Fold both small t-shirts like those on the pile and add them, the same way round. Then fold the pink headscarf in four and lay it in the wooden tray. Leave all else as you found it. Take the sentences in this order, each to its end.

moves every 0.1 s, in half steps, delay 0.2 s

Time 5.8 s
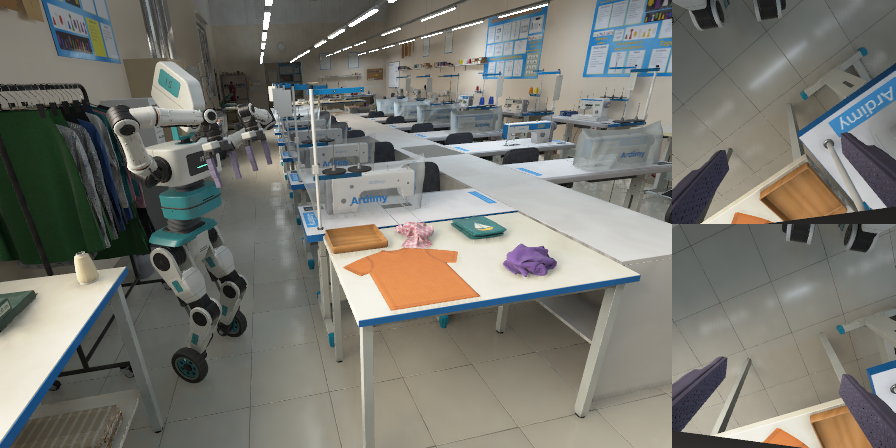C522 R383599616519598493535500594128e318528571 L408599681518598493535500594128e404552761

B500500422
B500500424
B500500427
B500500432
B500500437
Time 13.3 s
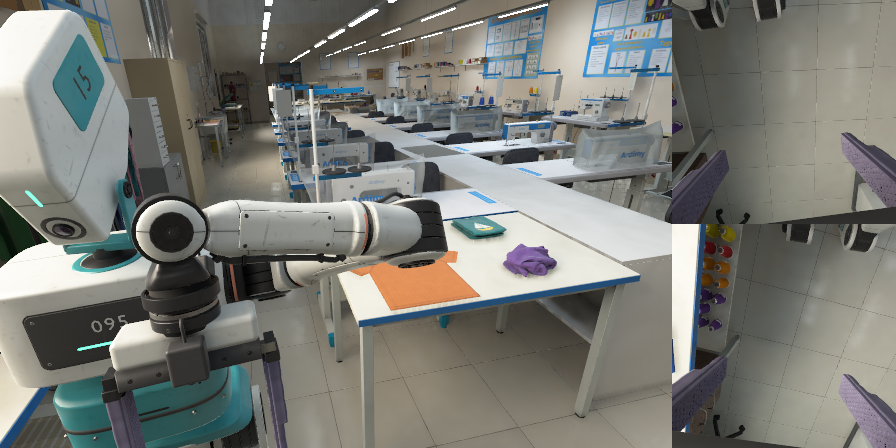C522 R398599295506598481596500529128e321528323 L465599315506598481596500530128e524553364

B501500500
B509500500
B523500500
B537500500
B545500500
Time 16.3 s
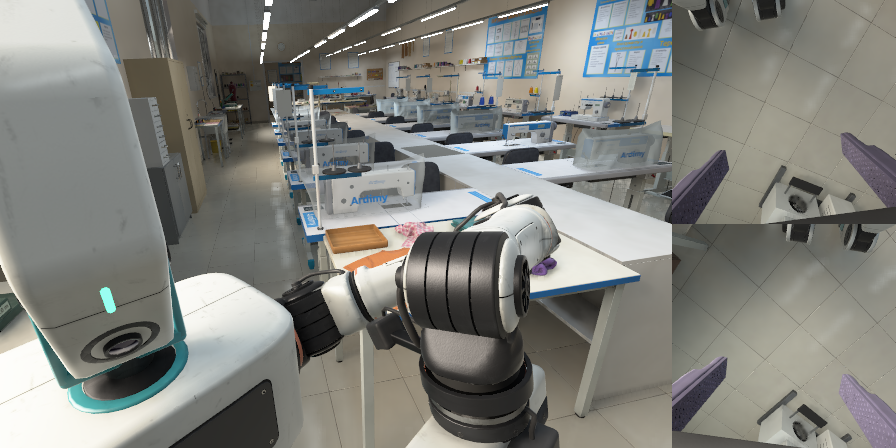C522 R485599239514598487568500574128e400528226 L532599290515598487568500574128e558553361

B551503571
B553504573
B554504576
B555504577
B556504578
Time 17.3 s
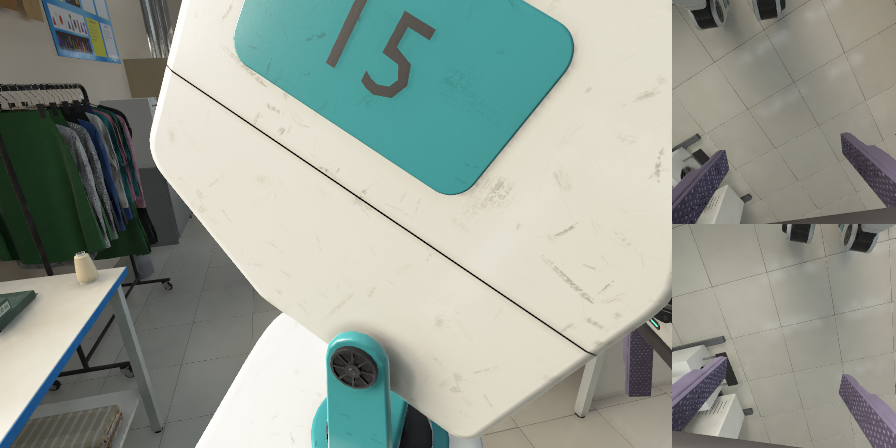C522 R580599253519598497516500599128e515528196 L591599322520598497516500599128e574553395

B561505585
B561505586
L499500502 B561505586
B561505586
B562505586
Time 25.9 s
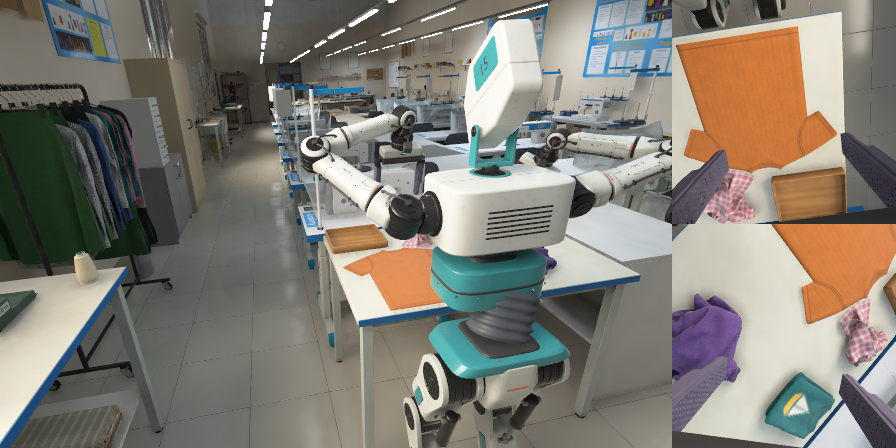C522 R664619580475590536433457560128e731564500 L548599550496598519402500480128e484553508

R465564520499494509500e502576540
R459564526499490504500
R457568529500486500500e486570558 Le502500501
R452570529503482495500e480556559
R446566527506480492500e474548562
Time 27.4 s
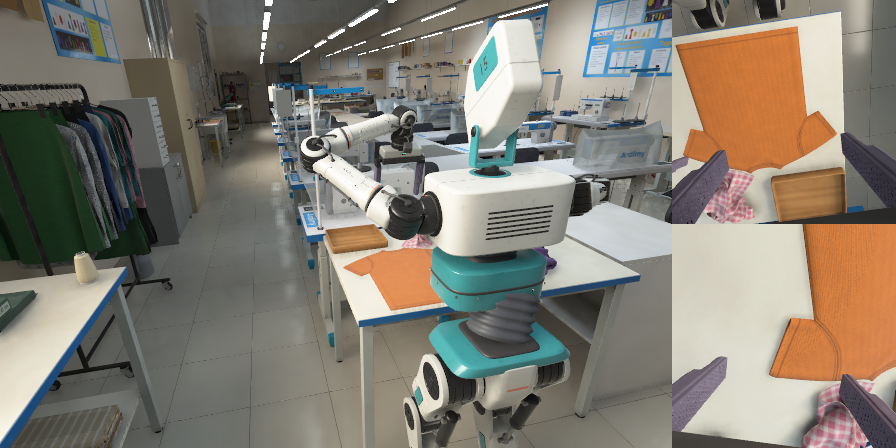C522 R626666597475591531406469515128e711600543 L548599550496598519402500480128e484553508

R480512520515480481500e463486531
R483510518514482483500e466486526
R486506517513484484500e471482522
R490504515512486486500e473484518
R491502513509490489500e478486515
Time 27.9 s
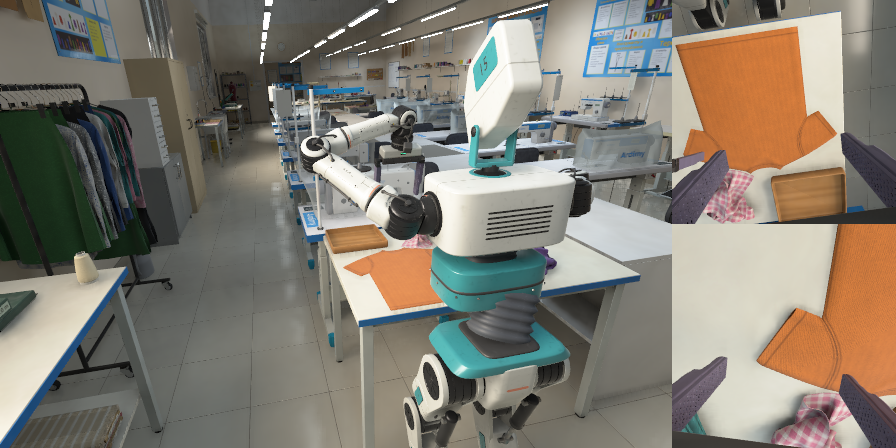C522 R619671602486590541401488492128e700596553 L548599550496598519402500480128e484553508

R495500511507492490500
R497500508504494493500
hold
R499500502501500498500
hold
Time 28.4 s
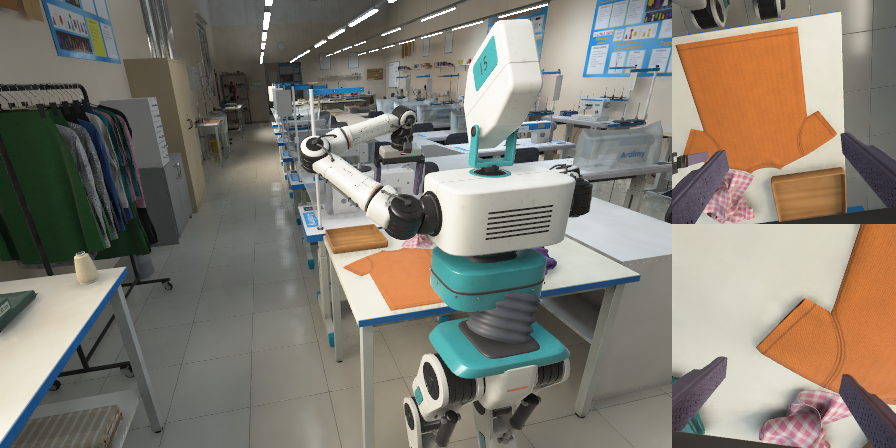C522 R617671605491588547402500481128e695593557 L548599550496598519402500480128e484552508

hold
hold
R502500504500500500492 L534528489498500499492
R505500511500500500483 L569556476496500499483
R506502513 L578566472496500499500
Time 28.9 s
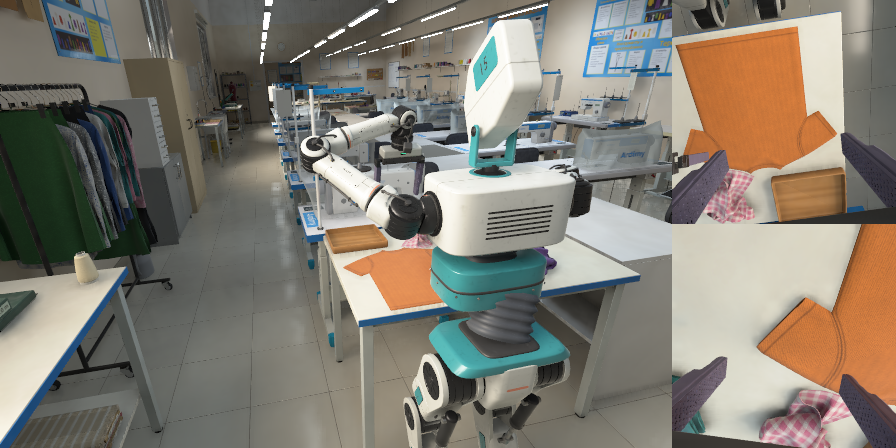C522 R617671606491588547402500481128e694593557 L549600550496598519402500480128e484553508

R505502515497500501475 L575564473496500499475
R503500514 L571562472494500498500e548502544
R502500511500498500492 L569560476495502497492e552504541
R503502509500498500500 L568560477495502497500e552510541
R505502511498500499492 L565560478495500497492
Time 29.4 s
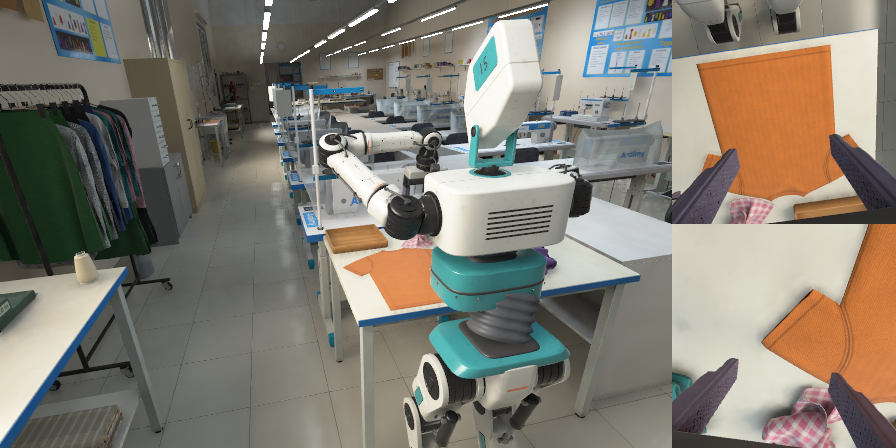C522 R618671609491588546402500481095e694593557 L569617543496599515402499480095e496553520

R503502509 L561560480497500498500
R503502509499500502491 L558558481497500498491
R503504509 L555558481495500497500
R502504508500500500492 L554556483495500497492
R500504507498500499500 L550556485496502499500
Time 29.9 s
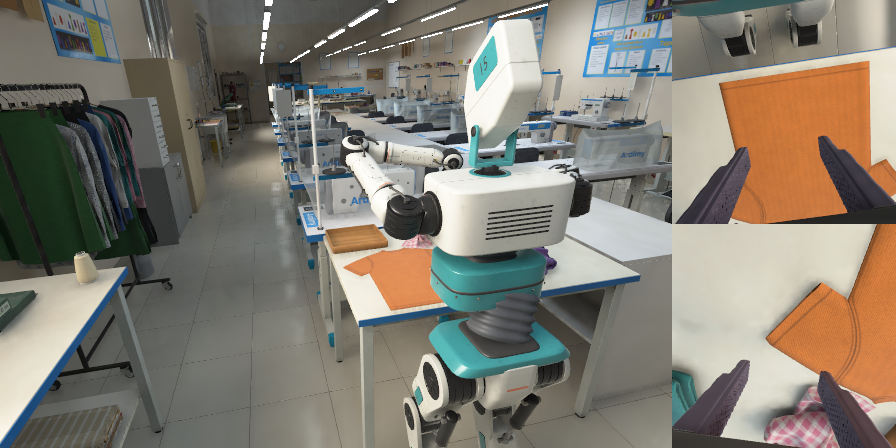C522 R620672612491589545402499481078e694593557 L587634537497599511402499480078e512557532

R503504507498500499492 L548554486496502499492
R504504505 L544554488495500497500
R502504504500500500492 L540554490495500497492
R501504506 L537554491497500498500e540526512
R501506506498500499491 L536552493497500498491
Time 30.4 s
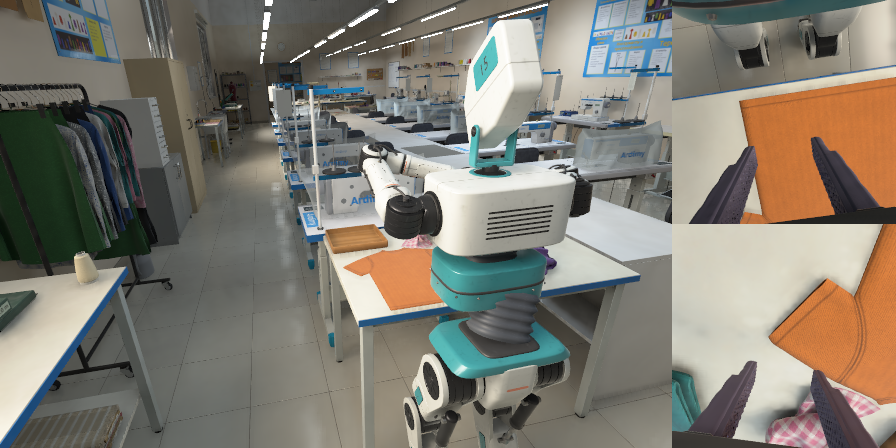C522 R620673614491589544402500481054e694593557 L600650533498600505402499481054e527565539

R502506504 L531552497497500498500
R502506501497500501493 L528552497496500499493
R500506500 L526550500497500498500
R502506501 L523550501497502498500
R500512500 L519550503
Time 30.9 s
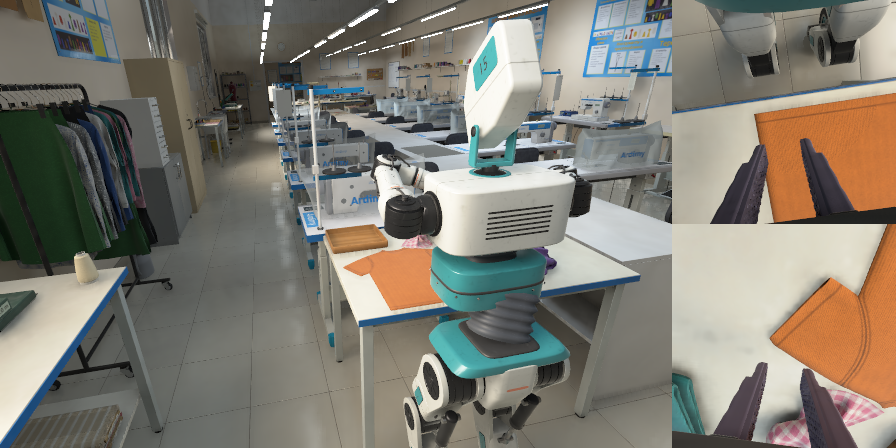C522 R620675615491590543402500481038e693594558 L608663532499600502402499481038e538574542

R500518500 L517548504498500499497
R500522500 L517546504
R500526500500500500497 L515546503
R498530499 L512546503
R500530500 L509542501
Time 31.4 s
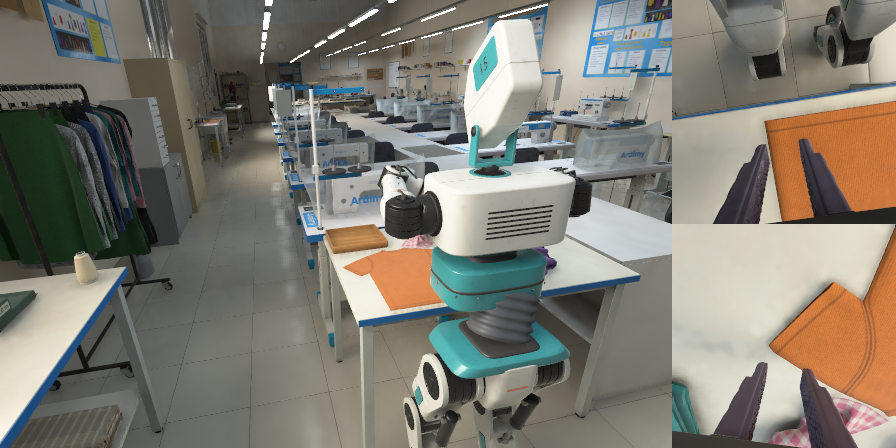C522 R621679615491590543402500481038e692596558 L613677532500600499402500481035e544583543

R500520500 L504524501
hold
hold
hold
hold
hold
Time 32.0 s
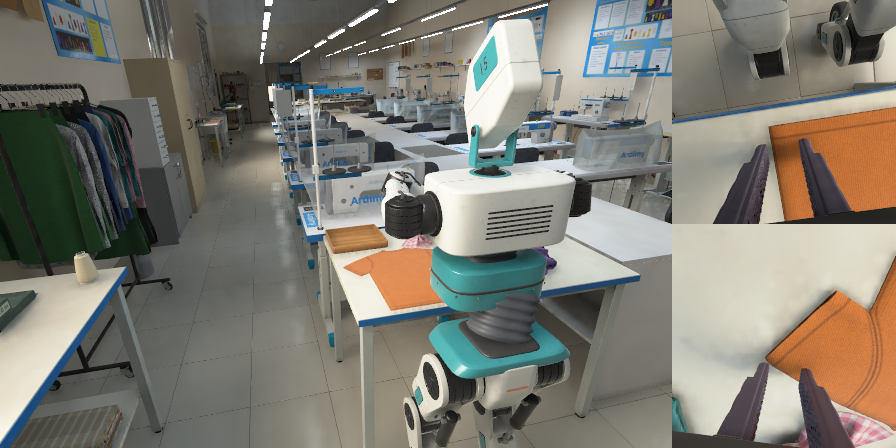C522 R620684615491590543402500481035e691598558 L616685533500600500402500481035e547588542

L500502500
R500504500 L500504500
R500506500 L500506500
R500508500 L500506500
R500508500 L500506500
R500506500 L500506500
R500506500 L500506500
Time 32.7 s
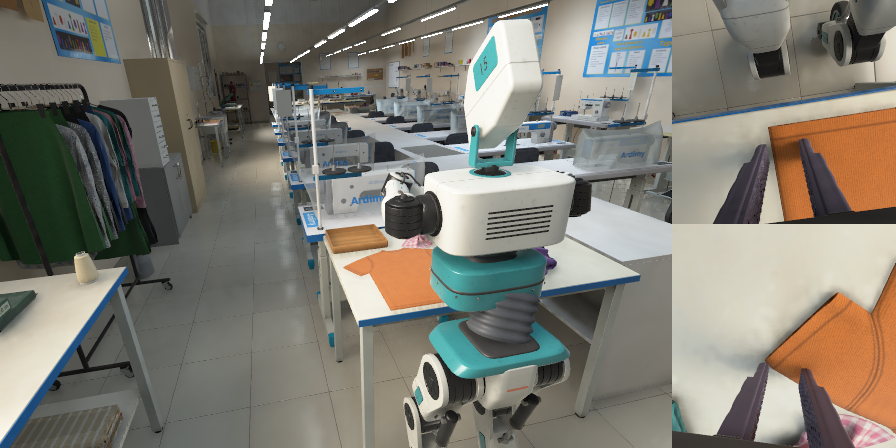C522 R620686615491590543402500481035e691599558 L616686533500600500402500481035e547589542

R500506500 L500506500
R500508500 L500506500
L500506500
L500508500
L500508500500500500497
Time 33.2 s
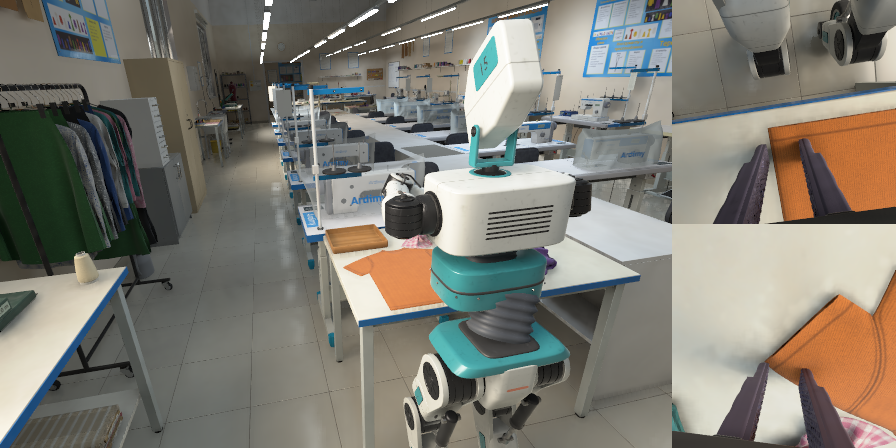C522 R620687615491590543402500481035e691600558 L616688533500600500402500481035e547590542

R501510498 L500506500
hold
hold
hold
hold
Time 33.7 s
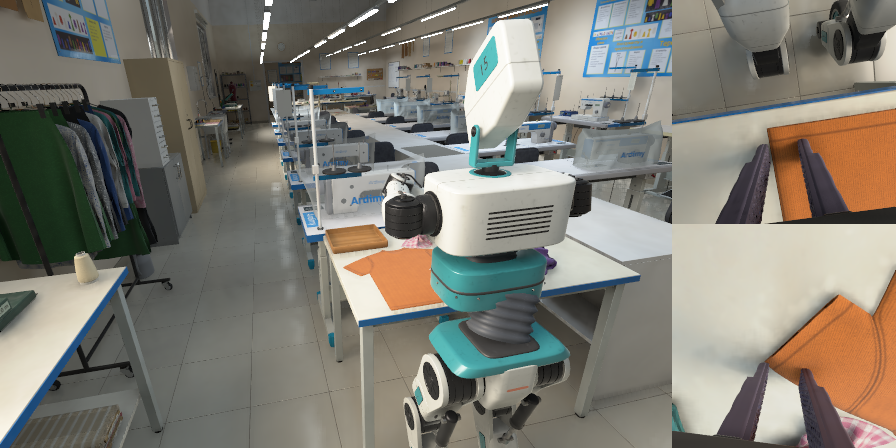C522 R620687615491590543402500481035e691600558 L615688533499600500402499481032e548590542

hold
R500508500498500499493 L502506501501500498494
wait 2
L500504500
R501510498500500500496 L500504500498500499496
R499508497 L498504499
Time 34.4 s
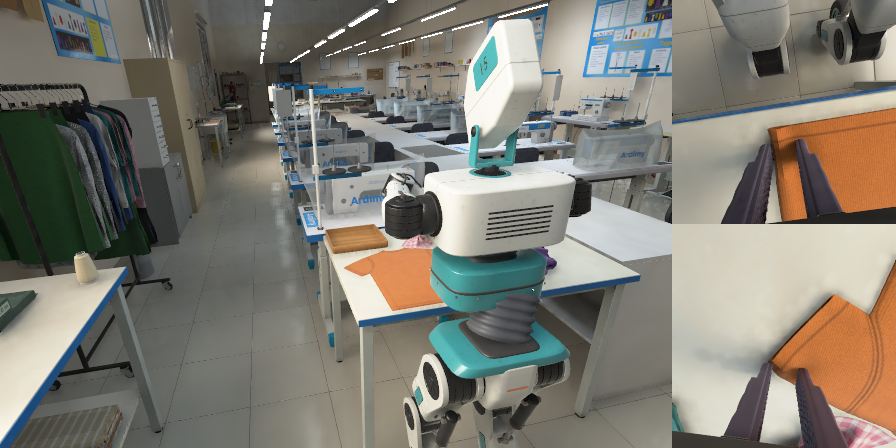C522 R620687615491590543402500481028e691600558 L615688533499600500402499481026e548590542

R499510497498500499494 L497506501501500498494
R497510498 L496506499
R497510498498500499495 L496504499500500500496
R495510497 L494506498
R495508497498500499496 L494506498498500499496
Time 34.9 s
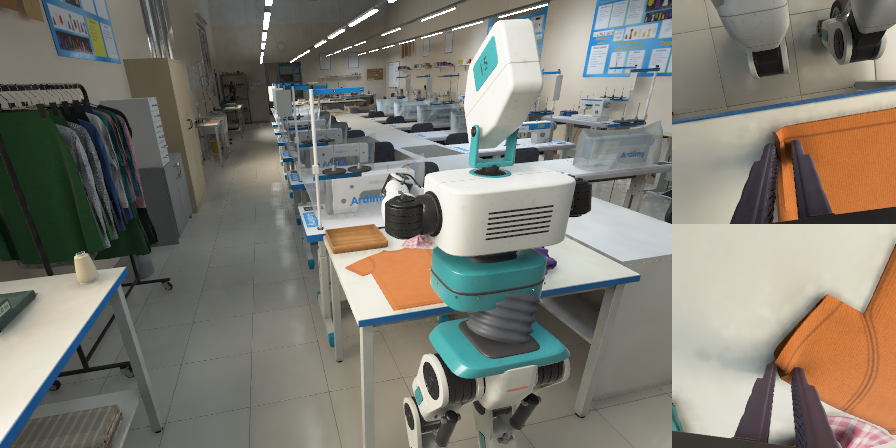C522 R620687615491590543402500481018e690600558 L615688533500600501402500481017e547590542

R493510496 L493506500
R495510497499500502497 L493506500500500500497
R495510497
R497510498 L494506498
R495510497498500499500 L491506499
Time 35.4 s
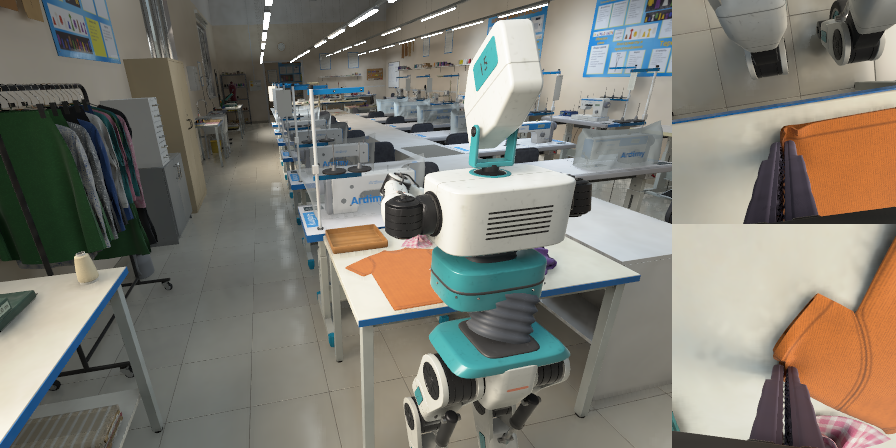C522 R618687615491590543402500480004e689600558 L614688532500600500402500481003e546589542

R495510497
R495510497 L493506500
R495510497
L496504499
L496504499
